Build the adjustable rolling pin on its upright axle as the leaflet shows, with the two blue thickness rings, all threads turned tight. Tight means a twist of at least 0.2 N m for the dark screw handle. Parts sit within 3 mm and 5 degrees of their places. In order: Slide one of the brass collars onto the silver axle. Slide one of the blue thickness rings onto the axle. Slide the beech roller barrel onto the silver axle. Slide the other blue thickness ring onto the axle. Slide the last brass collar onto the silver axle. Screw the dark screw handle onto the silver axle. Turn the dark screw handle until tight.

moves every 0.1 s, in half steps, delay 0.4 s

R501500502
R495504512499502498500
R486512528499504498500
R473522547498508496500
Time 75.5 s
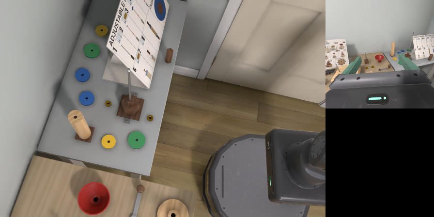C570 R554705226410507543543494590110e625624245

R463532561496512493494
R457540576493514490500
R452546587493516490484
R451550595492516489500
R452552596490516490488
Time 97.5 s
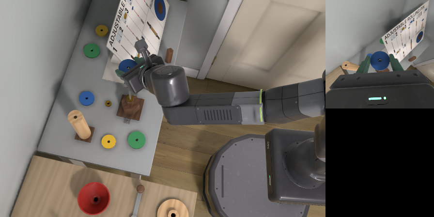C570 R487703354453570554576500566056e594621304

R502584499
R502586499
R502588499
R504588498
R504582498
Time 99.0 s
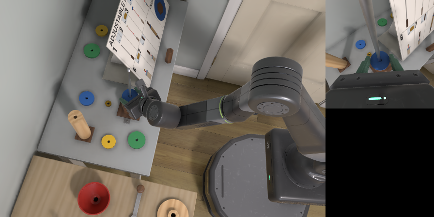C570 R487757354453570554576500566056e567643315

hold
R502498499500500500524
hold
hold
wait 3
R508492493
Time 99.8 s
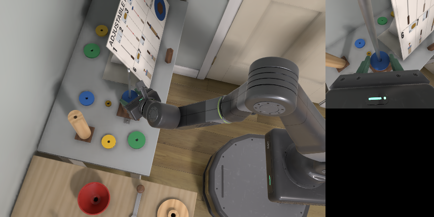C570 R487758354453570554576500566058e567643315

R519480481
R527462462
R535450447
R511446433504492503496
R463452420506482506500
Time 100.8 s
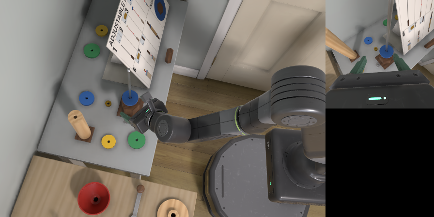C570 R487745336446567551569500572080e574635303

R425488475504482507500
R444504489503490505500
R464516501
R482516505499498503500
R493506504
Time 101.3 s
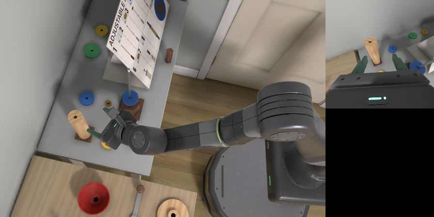C570 R460736322431560540549500587073e567641300

hold
hold
R490518510
R476536518
R472544520
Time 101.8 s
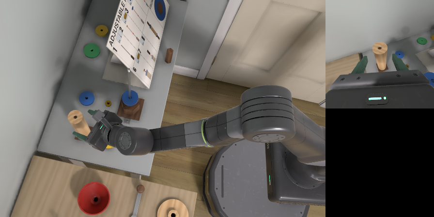C570 R453739322428559537547500589073e564645301

R475536516
R481528510
R486522508
R492512507
R496506505
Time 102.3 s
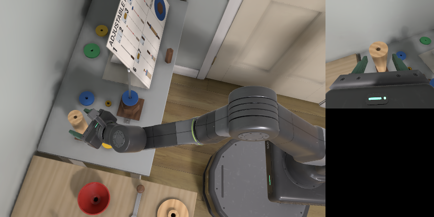C570 R447748326428559538547500588073e557653303

hold
hold
R502498499500500500460
R502498499500500500460
R502498499500500500460
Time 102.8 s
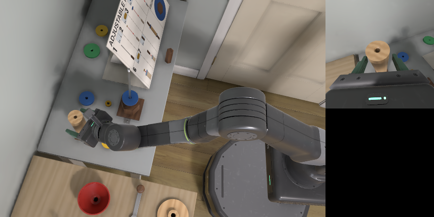C570 R444752327428559537546500589073e555657304

hold
R503498501500500500460
R503498501500500500460
R503498501500500500490
R503492501500500500490
R503486501500500500490
R502472499
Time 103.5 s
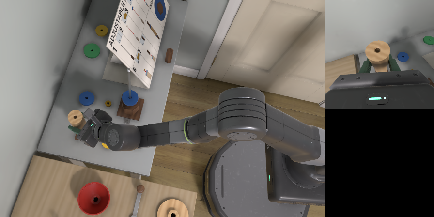C570 R444752327428559537546500589045e555657304

R502458499
R502448499
R502450499
R502466499
hold
R502496499
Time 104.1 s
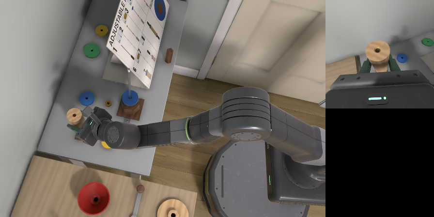C570 R444744327428559537546501589045e558653303

hold
R503492501
R504476503
R507454505501502502500
R517432511501506502500
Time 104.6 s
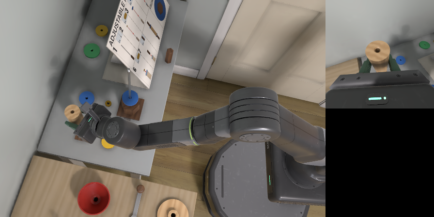C570 R444740327428559537546500589045e559651302

R528416519500510500500
R542402527500514500500
R550394534500516500500
R554390537500514500500
R553390535502514499500
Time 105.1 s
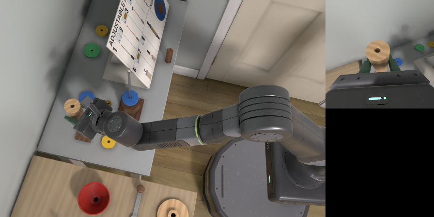C570 R448726330430559540550501587045e566643301

R554390532502512499500
R553390531500508500500
R557390533499506503500
R558396537501506502500
R562408539500508500500
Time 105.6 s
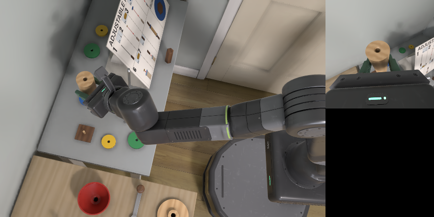C570 R462697339436559549560500580045e583628300

R561424542500510500500
R560446543500510500500
R552468538500510500500
R537492526500508500500
R523512513
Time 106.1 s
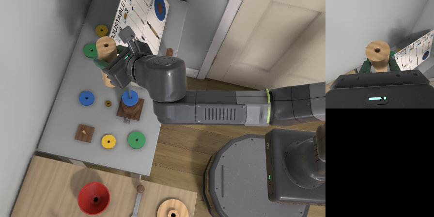C570 R477671349438559553566501576045e601618301

R512512505502502499500
hold
R502498499
hold
R502498499
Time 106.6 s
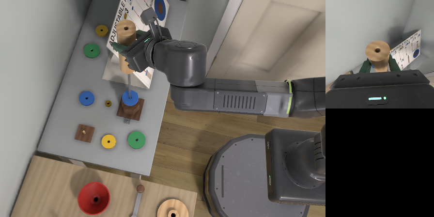C570 R486669356442559556570500572045e607615302

R504504498
R504510498
R502512499
R502510499
R502512499
R504516498
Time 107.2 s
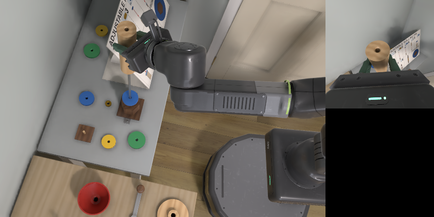C570 R486671356442559556570500572045e606615302

R504530498
R503548501
R503570501
R504586498
R504594498
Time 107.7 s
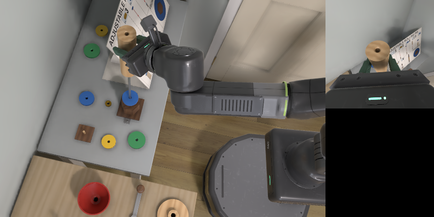C570 R486676355442559557570500572045e605616303

R503594501
R503594501
R504590498
R504580498
R502568499
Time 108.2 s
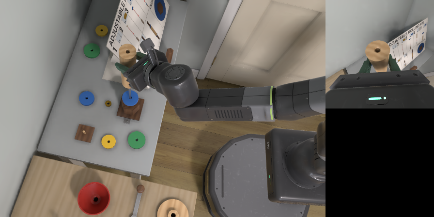C570 R486703356442559557570500572045e596620306

R502554499
R504544498
R504530498
R502520499
hold
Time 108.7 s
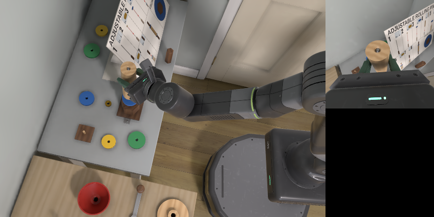C570 R486722356442559557570500572045e586626311

hold
hold
R503498501500500500523
hold
R502498499
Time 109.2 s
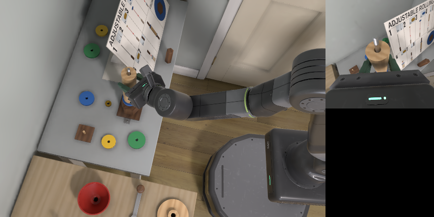C570 R486727355442559556570500572045e584628312

hold
hold
hold
R505498497
R516488487
R527476474
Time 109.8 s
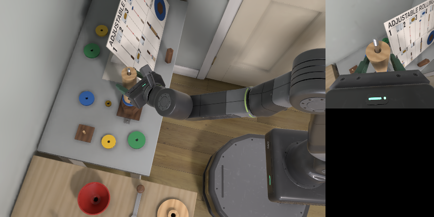C570 R486727356442559556570500572068e584628312

R540466456500504500500
R541468441498510501503
R517504431498524501500
R488546427500538500504
R457572432501538497500
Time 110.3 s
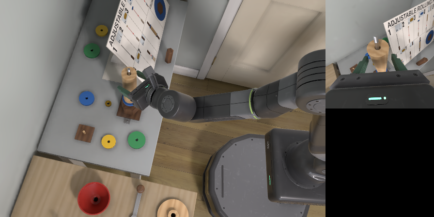C570 R490724352442559557570500571068e589624308

R436576446500528496503
R420572470499514498500
R407566491
R403560514501498502500
R404558534501494502503
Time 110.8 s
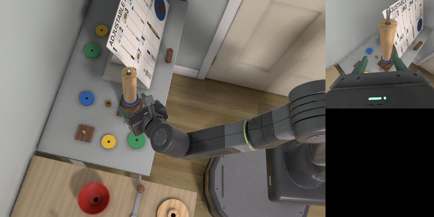C570 R487732334459559569586500551075e573636293

R413558554501492502500
R423556569504492503500
R440552578503492501500
R457548580
R472544570499494503500
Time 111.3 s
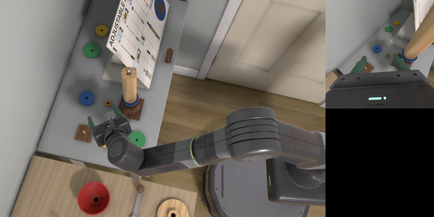C570 R462750336461560570587500549078e553659295

R481540553
R491532534
R497526520500498500500
R499514510
hold
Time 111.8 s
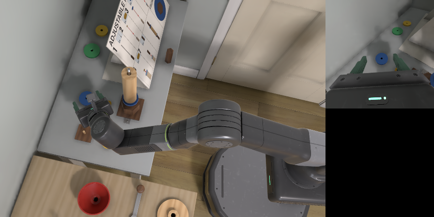C570 R448766356457559568584500554078e545676306

hold
R502498499
hold
hold
R499518503
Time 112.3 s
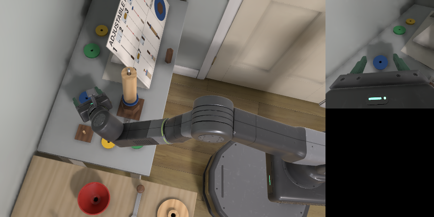C570 R447770359456559568584500554078e544680308

R497536506
R496542509
R496536509
R497530506
R499522503
R501512502
R501506502
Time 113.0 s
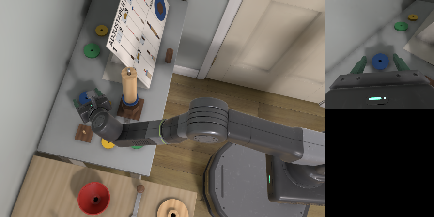C570 R446778361456559568584500554078e542687310

hold
hold
R502498499500500500460
R502498499500500500460
R502498499500500500460
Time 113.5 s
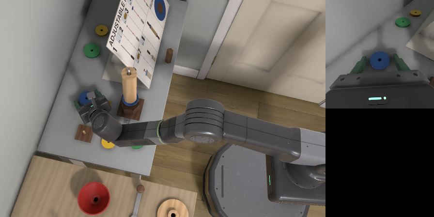C570 R445782361456559568584500554078e541691311

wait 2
R502498499500500500460
R502496499500500500490
R502492499501500502490
R502486499501500502490
R502474499
R502460499
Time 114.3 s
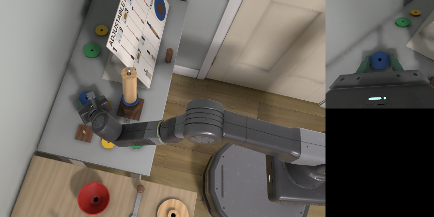C570 R445782361457559568584500554057e541691310

R503452501
R503450501
R502468499
hold
hold
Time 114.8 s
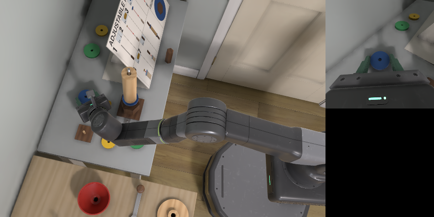C570 R445776361456559568584500554057e542685310

hold
R501476497
R498452492
R497430481500498500500
R497416470500496500500
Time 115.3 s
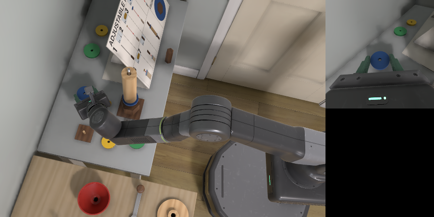C570 R445770361456559568584500554057e543682310

R500400462500494500500
R503390455500492500500
R512386459500490500500
R521386468500490500500
R534386479500490500500
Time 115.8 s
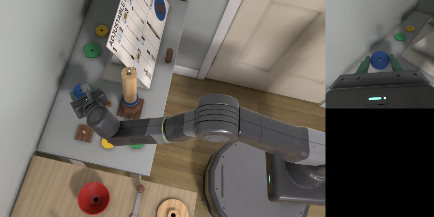C570 R444751355454559567582500557057e548669305

R545388491499490498500
R557392505500492500500
R566400517500492500500
R577410524500492500500
R585420527500494500500
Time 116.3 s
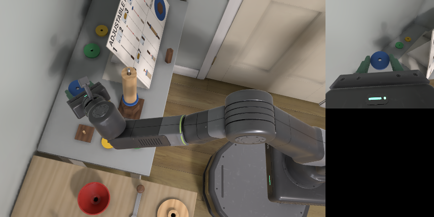C570 R450723347448559562577500564057e563646301

R589438522500494500500
R590456515500496500500
R582480508500496500500
R567502502
R542520498499498498500
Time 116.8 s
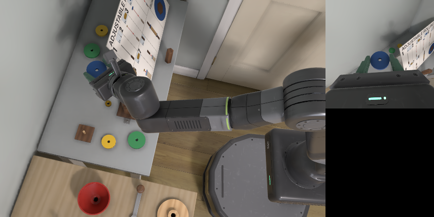C570 R470698353443558558572500570057e587625304

R521524498
R509516500
hold
hold
hold
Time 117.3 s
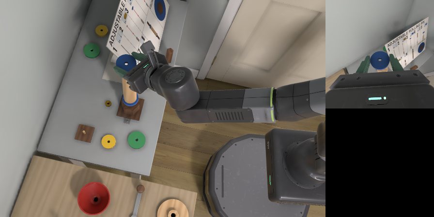C570 R487697354442559556569500572057e599619305

R502504499
R502510499
R502512499
R504510498
R504512498
R502514499
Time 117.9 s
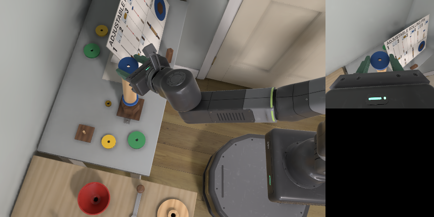C570 R488700354442559556570500572057e598619305

R502522499
R503526501
R503522501
R504514498
R504508498
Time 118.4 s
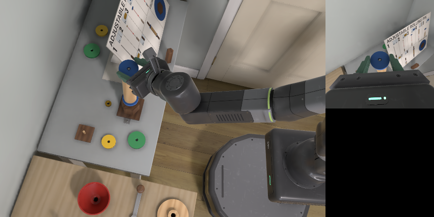C570 R487704354442559556570500572057e596620306

hold
hold
hold
R502498499500500500523
hold
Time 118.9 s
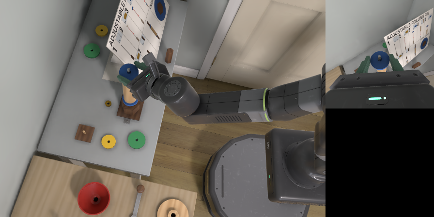C570 R488709354442559556570500572057e594621307

hold
hold
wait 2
R508492493
R522480481
R535472463500502500500
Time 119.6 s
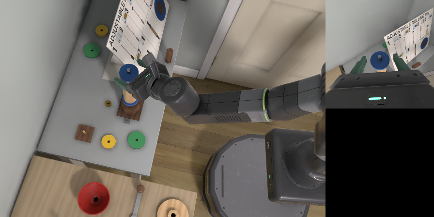C570 R488709354442559556569500572080e594621307

R544470447500506500500
R528500437498518501495
R495550437497534499500
R465586444499540498488
R450598454502536499500
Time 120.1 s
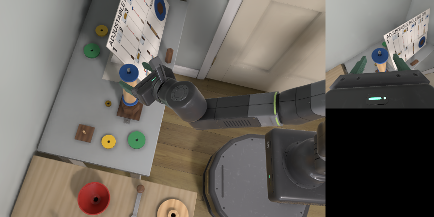C570 R495703345444559558572500569080e601617303

R442596468503528501492
R433594482503518501500
R427594496502508499493
R425592504
R424592511496496502493
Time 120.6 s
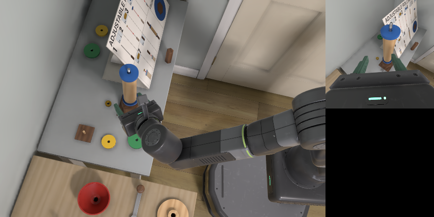C570 R485724333463559572589500545060e577633292

R425592520494492501500
R436588537496498502500
R454582559499512503500
R484562568501526502500
R518532563501538502500
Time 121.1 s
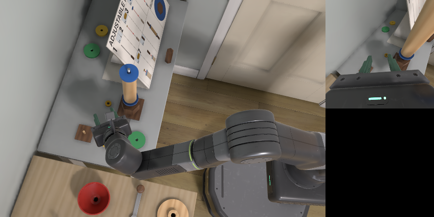C570 R464751334465560572590500543046e554658292

R537512551503540501500
R541508537502536499500
R534514525502526499500
R523518517502516499500
R515518510502508499500
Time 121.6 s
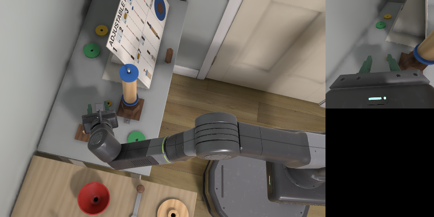C570 R463766351487559579599501515046e544677297

R506508503500504500500
R503500501
hold
hold
R501518506
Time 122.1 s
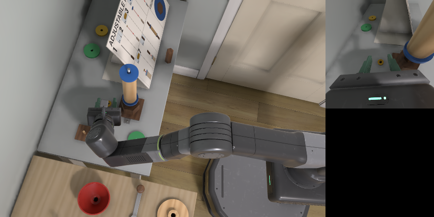C570 R467770354497559581600500504046e543682299

R500536509
R501542511
R500536509
R502530508
R501522506
R502514504
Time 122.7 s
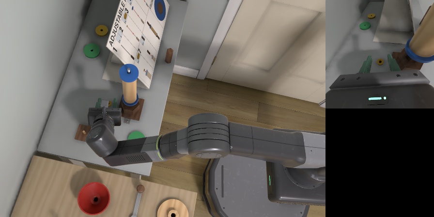C570 R467775355497559581600500504046e541687300

R501506502
hold
hold
R502498499500500500460
R502498499500500500460
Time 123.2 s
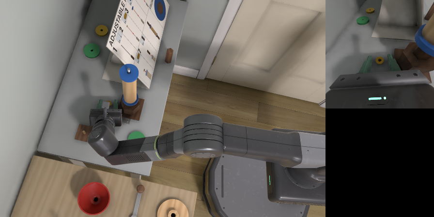C570 R467782357497559581600500504046e540691301

R502498499500500500460
R502498499500500500465
hold
hold
hold
R502494499
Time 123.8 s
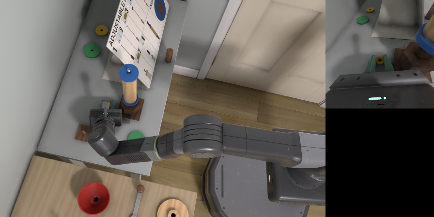C570 R467782357497559581600500504023e540691301

R502486499
R500472500
R501460502
R503452501
R504450500
R502468499
R502488499
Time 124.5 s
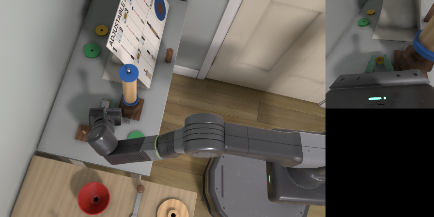C570 R467777357497559581600500504023e541687301

hold
hold
R498480496500498500500
R493458492500496500500
R488440482500490500500
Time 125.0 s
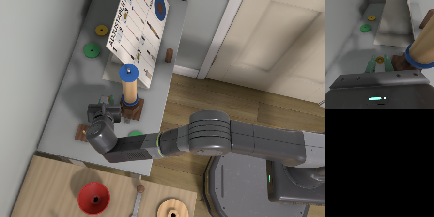C570 R467770357497559581600500504023e542682300

R480428472501482502500
R475414461501474502500
R474402457500468500500
R484392463500468500500
R498388476500470500500
R511388487500472500500
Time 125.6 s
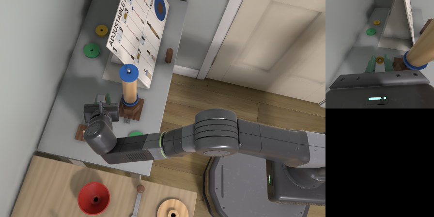C570 R463756352488559580599500514023e547670297

R520390496500474500500
R528390501500474500500
R536392503500476500500
R546398509500476500500
R557408517500478500500
